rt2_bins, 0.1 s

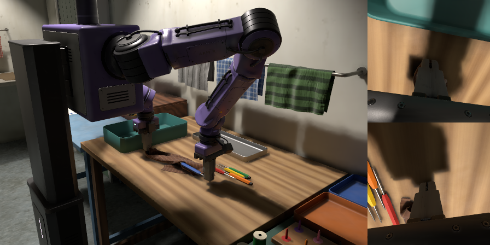R 317 -242 29, 0 0 -100, -99 -11 0, 2. L 283 90 35, 1 0 -100, 100 -1 1, 2. Base. Camera -330 -939 536, 58 75 -32, 79 -62 -1

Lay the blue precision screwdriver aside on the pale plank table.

0 129 125 128 128 128 128 254 128 128 128 128 128 128 246 128 128 128
